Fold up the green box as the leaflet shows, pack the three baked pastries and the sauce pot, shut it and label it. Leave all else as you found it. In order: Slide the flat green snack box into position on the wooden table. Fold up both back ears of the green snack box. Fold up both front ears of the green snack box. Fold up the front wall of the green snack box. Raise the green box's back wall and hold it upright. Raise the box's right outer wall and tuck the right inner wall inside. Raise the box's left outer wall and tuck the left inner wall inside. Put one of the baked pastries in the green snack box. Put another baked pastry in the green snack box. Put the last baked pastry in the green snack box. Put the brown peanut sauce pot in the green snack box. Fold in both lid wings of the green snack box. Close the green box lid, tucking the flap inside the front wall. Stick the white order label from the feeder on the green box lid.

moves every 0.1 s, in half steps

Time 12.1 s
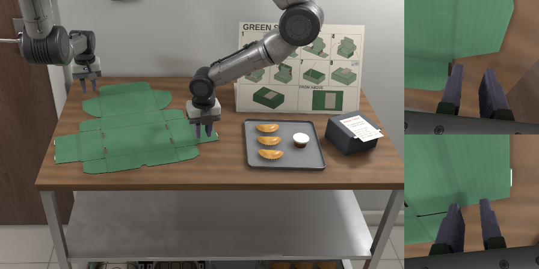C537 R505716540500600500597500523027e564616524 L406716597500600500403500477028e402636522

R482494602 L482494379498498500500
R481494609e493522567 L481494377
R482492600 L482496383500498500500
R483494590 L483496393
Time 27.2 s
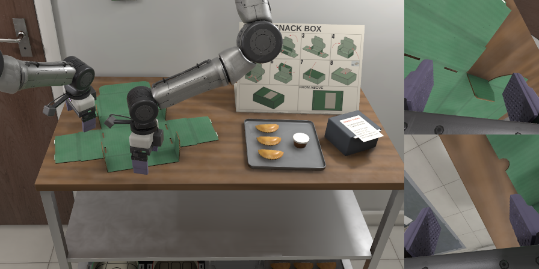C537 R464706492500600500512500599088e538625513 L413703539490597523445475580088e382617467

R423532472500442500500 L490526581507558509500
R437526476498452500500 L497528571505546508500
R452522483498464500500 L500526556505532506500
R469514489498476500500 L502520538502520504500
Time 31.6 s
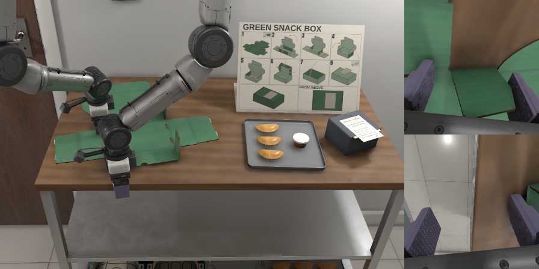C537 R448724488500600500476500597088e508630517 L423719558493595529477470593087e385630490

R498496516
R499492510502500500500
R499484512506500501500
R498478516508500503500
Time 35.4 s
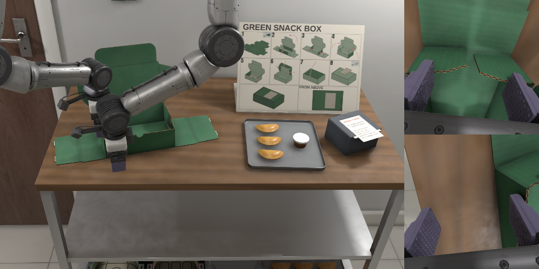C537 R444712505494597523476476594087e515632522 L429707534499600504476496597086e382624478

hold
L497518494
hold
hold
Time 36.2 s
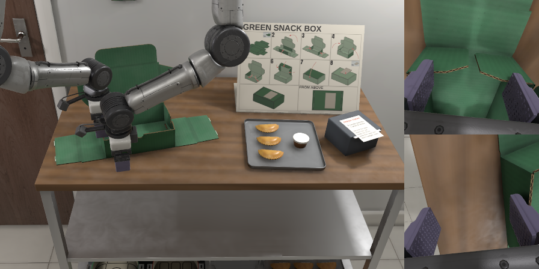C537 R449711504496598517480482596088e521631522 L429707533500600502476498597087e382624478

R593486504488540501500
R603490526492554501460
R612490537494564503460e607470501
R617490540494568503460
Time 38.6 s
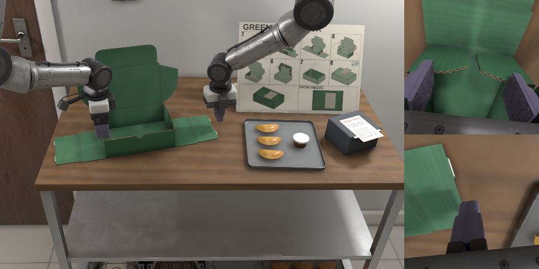C537 R518715557500600500597500525000e574612540 L429707533500600502476498597087e382624478

R499540508500498500500
R499536508
R499528506502498500500
R500518502
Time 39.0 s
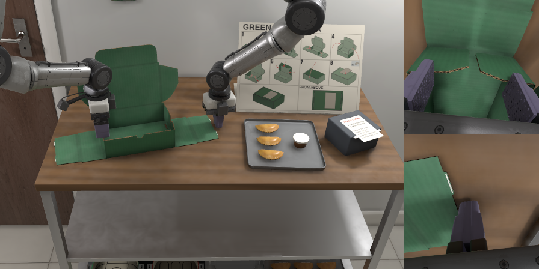C537 R518723558500600500597500526000e570616540 L429707533500600502476498597087e382624478

R500512502500498500500
R490506501
R482502498
R480496498
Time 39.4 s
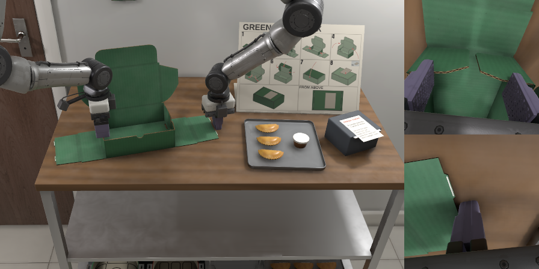C537 R517724558501600500596499527000e569617540 L429707533499600502476498597087e381624478

R484488498
R490476499
R486466497
R479462494
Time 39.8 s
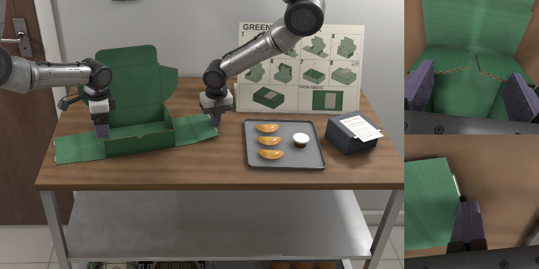C537 R516719558501600500596499527000e570616539 L429707533499600501476498597087e381624478

R473462493
R467466491
R469472491
R498492500
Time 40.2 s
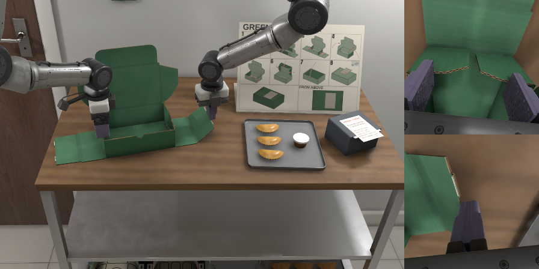C537 R512712557501600501596499527000e572614538 L429707533499600501476498597087e381624478

R533514511
R541536512
R529552509e489510515
R510550503
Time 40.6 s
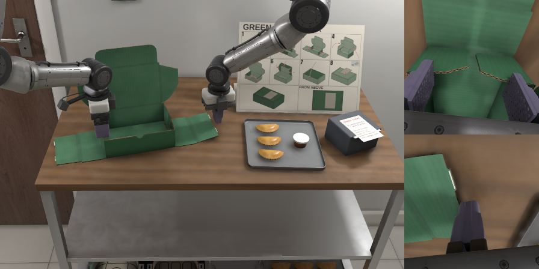C537 R518719558500600500596500527000e572614540 L429707533500600502476498597087e381624478

R500536504
R490518497
R484504498
R486492497
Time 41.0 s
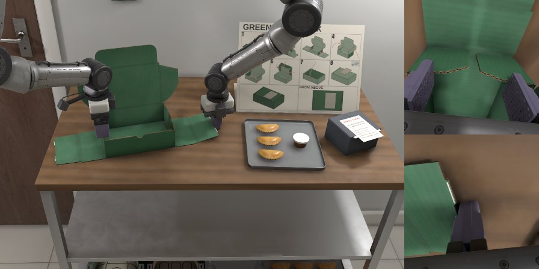C537 R516724558500600500596500527000e568617540 L429707533500600502476498597087e382624478

R490486497
R488474497
R483464496
R475456493
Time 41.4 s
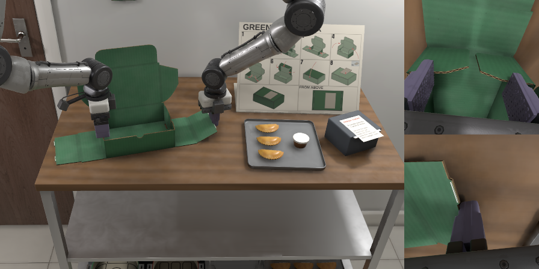C537 R514719558500600500596500527000e570616539 L429707533499600502476498597087e381623478

R469452491
R459450488
R452452487
R446462485
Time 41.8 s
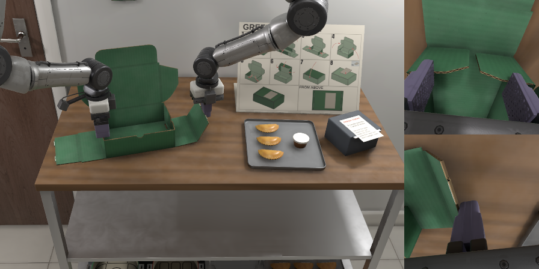C537 R507708555500600500596500527000e571615537 L429707533499600502476498597087e381624478

R446472485
R450476487e479516492
R461478490
R467480493
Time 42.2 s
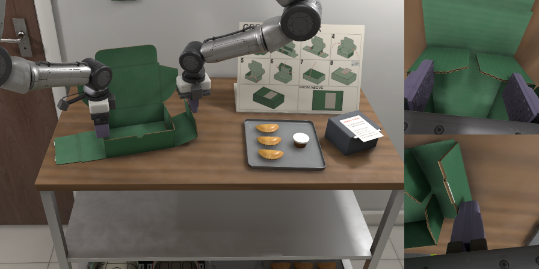C537 R497703553500600500596500527000e567618535 L429707533500600502476498597087e381624478

R471484495
R484490498
hold
hold
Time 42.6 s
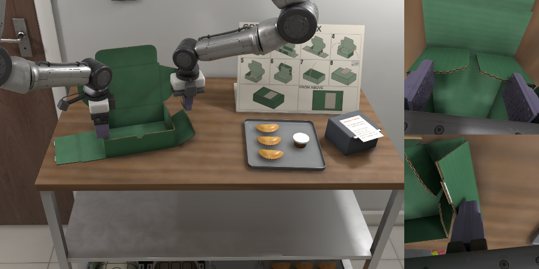C537 R493701552500600500596500527000e565619534 L429707533500600502476498597087e381624478

hold
R492494499500500500540
R484486498500500500540
R479486496500500500540
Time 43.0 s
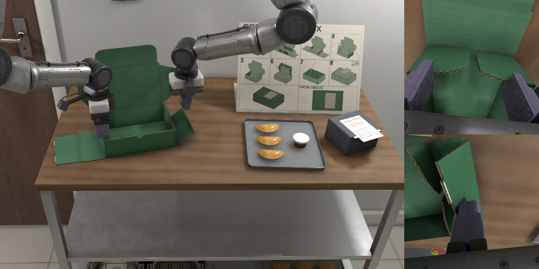C537 R492700551500600500596500527000e564619533 L429707533500600501476498597087e381624478

R481490496500500500540
R479494496500500502540
R477498496500500502540
R477502494500500500540
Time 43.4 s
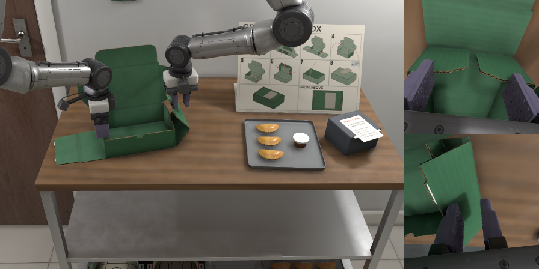C537 R487698550499600500596501527029e561621532 L429707533500600501476498597087e381624478

R475508495502500500540
R471514495500500500534
R471520495
R471524495
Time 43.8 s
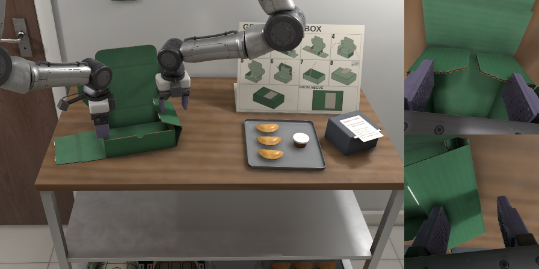C537 R482700548500600500596501527065e556624531 L429707533500600501476498597087e381624478

R475528495
R483528496
R490524499
R496514500
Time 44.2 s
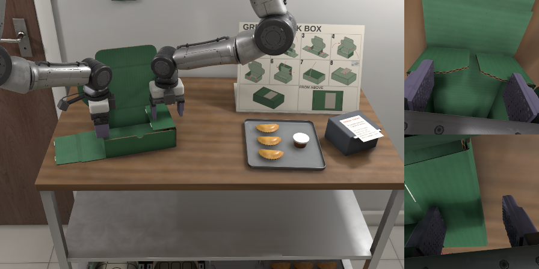C537 R478706547499600500596501527072e550626530 L429707533500600501476498597087e382624478

R500506502
hold
hold
R502520502502502500460
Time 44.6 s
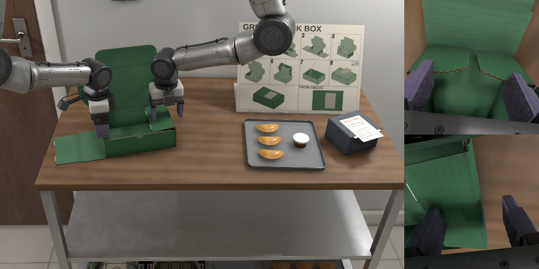C537 R477706547499600500596501527072e550626530 L429707533500600501476498597087e381624478

R502538502502502500460
R502546502500500498460e483510512
R504546504500500498460
R506542503500500500460
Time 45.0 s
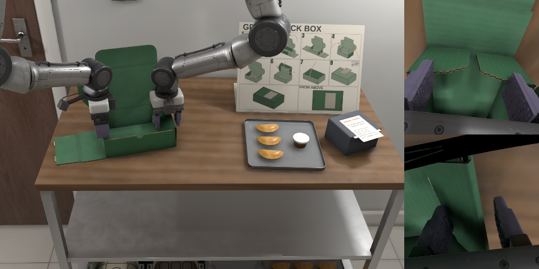C537 R478715548500600500596500527049e547628532 L429707533500600501476499597087e382624478

R508534501500500500460
R506522501
R510514503
R513508505
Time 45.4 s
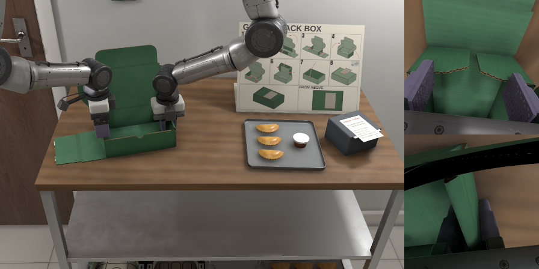C537 R478720548499600500596501527018e545628532 L429707533500600501476499597087e382624478

hold
R506500503
R506498501
hold
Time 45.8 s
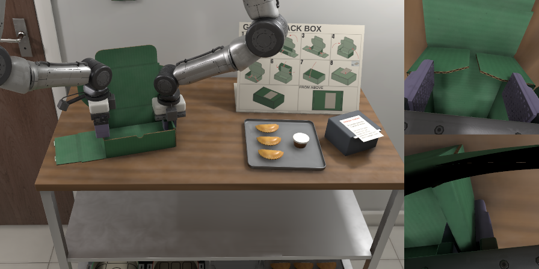C537 R479720548499600500596501527012e546628532 L429707533500600501476499597087e382624478

R504500502
R504506502
R504514502
R504520502
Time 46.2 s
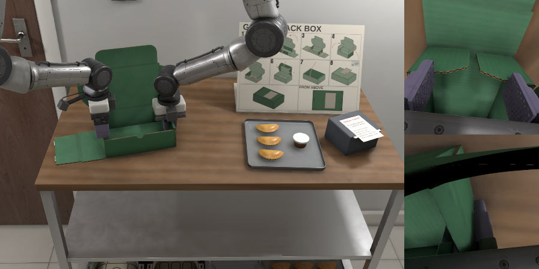C537 R479721548499600500596501527011e545629532 L429707533500600501476499597087e381624478

R504524502
hold
hold
hold
R504506502500502500516
